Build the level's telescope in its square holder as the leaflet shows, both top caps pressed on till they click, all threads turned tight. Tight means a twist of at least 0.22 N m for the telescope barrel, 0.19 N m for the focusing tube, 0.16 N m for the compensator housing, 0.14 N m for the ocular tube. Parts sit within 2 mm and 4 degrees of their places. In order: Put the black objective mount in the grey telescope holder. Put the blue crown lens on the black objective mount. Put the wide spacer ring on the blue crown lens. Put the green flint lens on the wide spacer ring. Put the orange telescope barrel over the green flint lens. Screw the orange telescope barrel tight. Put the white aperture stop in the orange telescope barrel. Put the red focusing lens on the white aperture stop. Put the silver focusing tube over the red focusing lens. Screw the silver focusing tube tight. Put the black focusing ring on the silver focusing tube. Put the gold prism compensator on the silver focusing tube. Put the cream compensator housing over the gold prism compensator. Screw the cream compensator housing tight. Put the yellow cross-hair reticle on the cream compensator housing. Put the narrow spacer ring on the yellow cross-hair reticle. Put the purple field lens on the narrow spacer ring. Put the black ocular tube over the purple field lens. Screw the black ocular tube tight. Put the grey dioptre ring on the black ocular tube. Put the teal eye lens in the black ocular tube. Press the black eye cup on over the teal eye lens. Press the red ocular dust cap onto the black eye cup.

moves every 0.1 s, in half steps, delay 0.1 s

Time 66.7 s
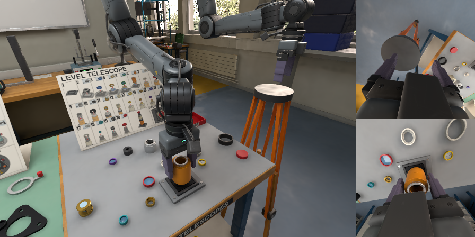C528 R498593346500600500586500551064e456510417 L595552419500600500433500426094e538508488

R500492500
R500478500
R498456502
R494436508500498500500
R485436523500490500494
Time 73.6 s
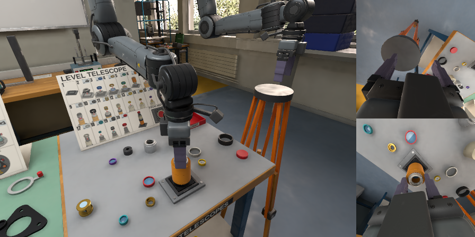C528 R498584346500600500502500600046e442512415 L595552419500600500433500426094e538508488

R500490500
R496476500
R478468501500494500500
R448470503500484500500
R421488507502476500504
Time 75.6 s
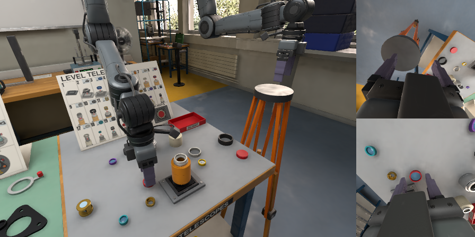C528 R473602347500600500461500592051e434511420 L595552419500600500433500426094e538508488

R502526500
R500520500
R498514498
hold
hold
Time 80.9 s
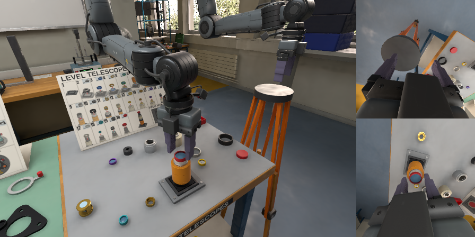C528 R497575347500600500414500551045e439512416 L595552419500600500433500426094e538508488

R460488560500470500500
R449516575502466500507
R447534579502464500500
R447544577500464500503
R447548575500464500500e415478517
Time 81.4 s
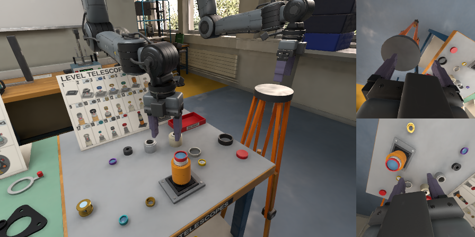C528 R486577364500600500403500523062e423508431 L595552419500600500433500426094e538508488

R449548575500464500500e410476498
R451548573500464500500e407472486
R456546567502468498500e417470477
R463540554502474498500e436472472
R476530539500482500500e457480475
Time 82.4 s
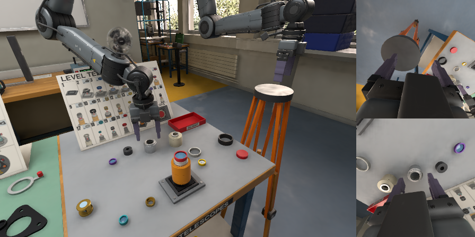C528 R469594388500600500401500484062e397499423 L595552419500600500433500426094e538508488

hold
hold
R500514500
R500530500500498500500
R500542498
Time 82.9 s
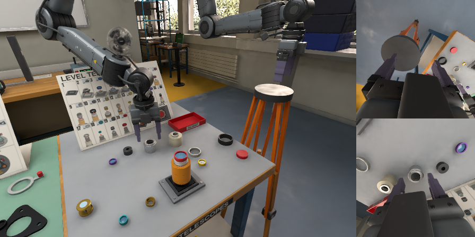C528 R469596389500600500401500484062e397499422 L595552419500600500433500426094e538508488

R500546498
R500536500
R500522500
R500510500
hold
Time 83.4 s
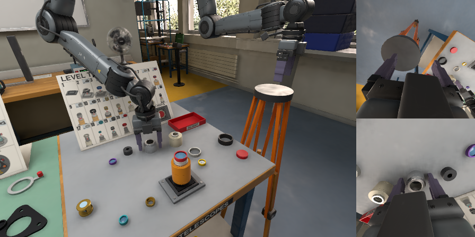C528 R469605388500600500401500483062e400501418 L595552419500600500433500426094e538508488

hold
R500500500500500500477
hold
hold
hold
hold
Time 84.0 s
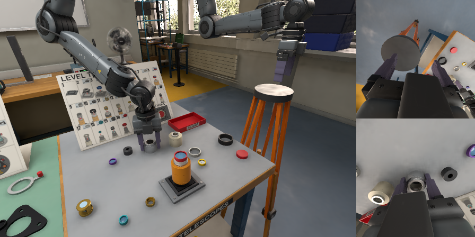C528 R469605388500600500401500483046e400501418 L595552419500600500433500426094e538508488

hold
R500500500500500500493
R500500500500500500504
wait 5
R500486498500496500500
R502474496500486500500
R507470488500464500500
R511470483500440500500
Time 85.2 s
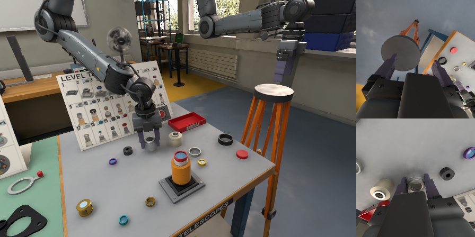C528 R470601387500600500405500470045e398501416 L595552419500600500433500426094e538508488

R515470479500426500500
R515472477500422500500e504498438
R516472475500420500500
R516474473502420500500
R518476475502420500500
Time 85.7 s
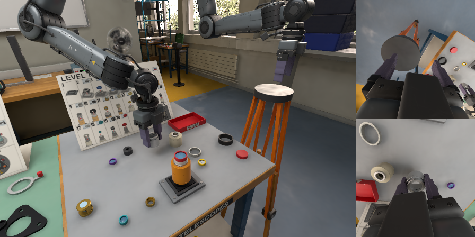C528 R474593381501600500450500413045e399500400 L595552419500600500433500426094e538508488

R520476475500420502500
R518476473500420502500
R518476473500420500500
R518476473500420500500
R518476473500420500500
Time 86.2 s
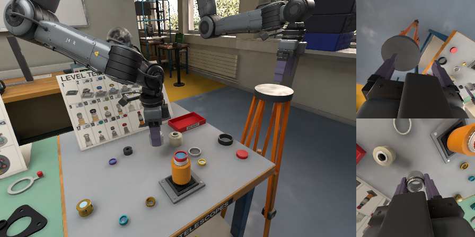C528 R479586374500600500525500403045e405497384 L595552419500600500433500426094e538508488

R520478473502420500500
R518478473502420500500
R518476471500420500500
R518476473500420500500
R520478473500420500500
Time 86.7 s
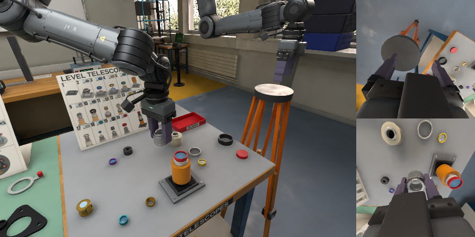C528 R484581367500600500581500442045e410494372 L595552419500600500433500426094e538508488

R520478473500420500500
R518478473500420500500
R518476473500420500500
R520478473500420500500e525470455
R520478471500420500500
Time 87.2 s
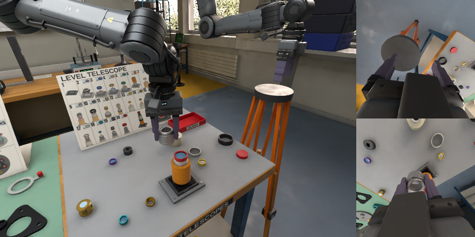C528 R489574359500600500597500522045e418487359 L595552419500600500433500426094e538508488

R520478469500420500500e525466457
R518480471500420500500e525466459
R520482469500420500500
R520484471502420500500
R518488473500428500500
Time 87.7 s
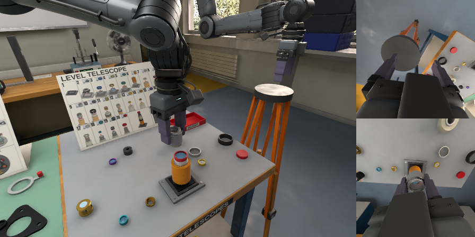C528 R495569351500600501555500584045e425479349 L595552419500600500433500426094e538508488

R518494475500438500500
R513502481500448500500
R511506487500456498500
R505512492500462500500
R502516494500464500500
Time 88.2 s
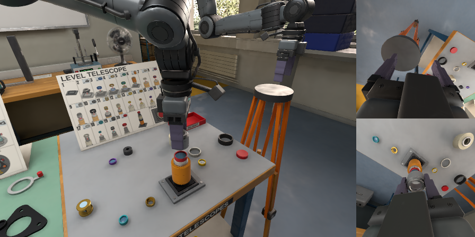C528 R498570346500600500510500600045e429477347 L595552419500600500433500426094e538508488

R502518498500472500500
R502516500500484500500
R500510500
R500502500
hold
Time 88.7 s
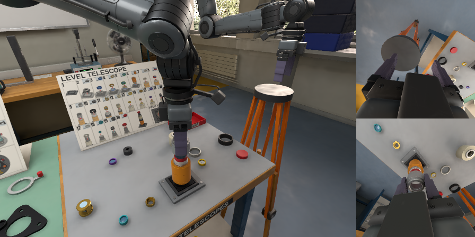C528 R498573346500600500495500600045e430478347 L595552419500600500433500426094e538508488

hold
R500510500
R498522500
R498526502
R500522500
R500520500
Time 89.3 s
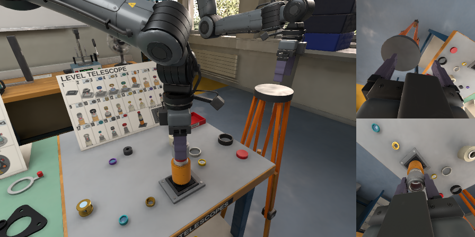C528 R498577346500600501496499600045e430479349 L595552419500600500433500426094e538508488

R500518500
R500516500
R500514500
R502508500
hold
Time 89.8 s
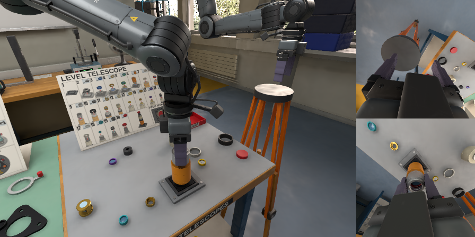C528 R498582346500600500496500600045e431481349 L595552419500600500433500426094e538508488

hold
R500502500500516498490
R500502500500536498500
R500502500500568500500
R500502500500596500500
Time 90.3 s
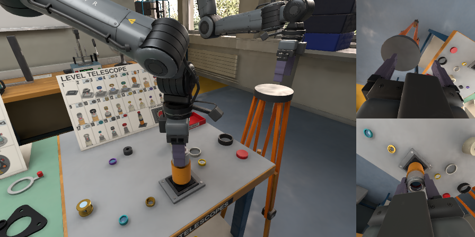C528 R498582346500600500523500597045e430482351 L595552419500600500433500426094e538508488

R500502500500608500500
R500502500500610500500
R500502500500610500500e496528530
R500502500500610500500
R500502500500610500500
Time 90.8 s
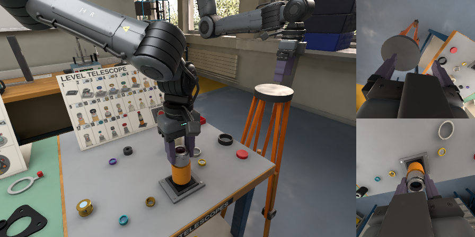C528 R498582346500600500595500530045e428488357 L595552419500600500433500426094e538508488

R500502500500608500500
R500502500500608500500
R500502500500610500500
R500502500500610500500
R500502500500608500500
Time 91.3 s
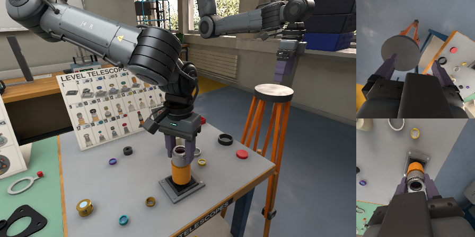C528 R498582346500600500575500434045e428495365 L595552419500600500433500426094e538508488

R498502500500608500500e505530542
R498502500500608500500
R498502500500608500500
R498502500500608500500
R498502500500610500500
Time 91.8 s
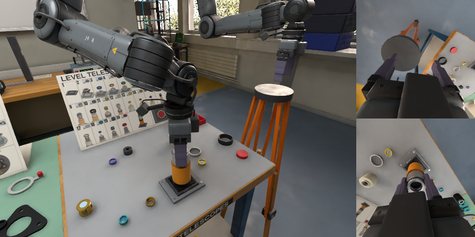C528 R498582346500600500482500402045e430502377 L595552419500600500433500426094e538508488

R498502500500610500500
R500502500500608500500
R500502502500608500500
R500502502500608500500
R500502502500608500500
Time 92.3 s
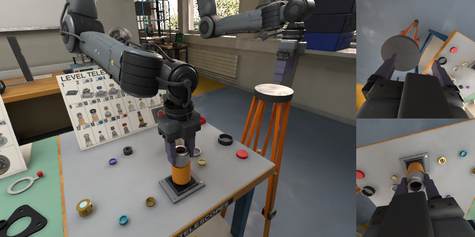C528 R498582346500600500410500456045e434507389 L595552419500600500433500426094e538508488

R500502502500608500500
R500502502500610500500
R500502502500608500500
R500502502500608500500
R500502502500608500500
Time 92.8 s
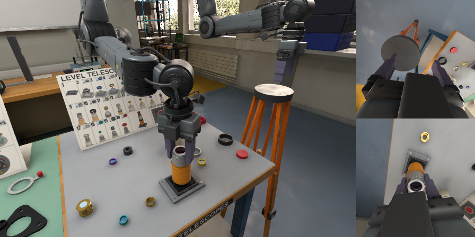C528 R498582346500600500416500554045e438511404 L595552419500600500433500426094e538508488

R500502502500608500500
R500502502500610500500
R500502502500610500500
R502502500500608500500
R502502500500600500500
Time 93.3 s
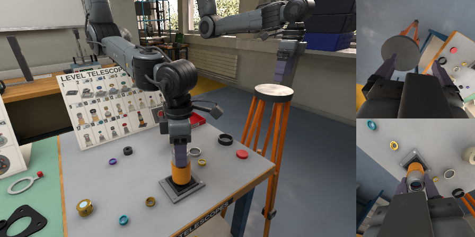C528 R498582346500600500504500600045e439512412 L595552419500600500433500426094e538508488

R500502500500562500500
R500502500500522500500
hold
hold
R500502500500498500511
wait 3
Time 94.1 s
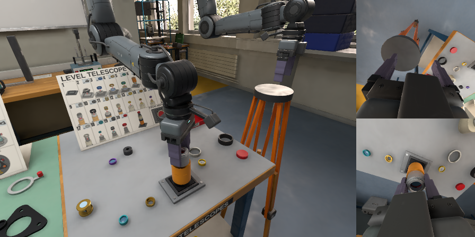C528 R498582346500600500542500591045e440512414 L595552419500600500433500426094e538508488

hold
hold
R502498498500490500500
R502498498500474500500
R502498498500450500500
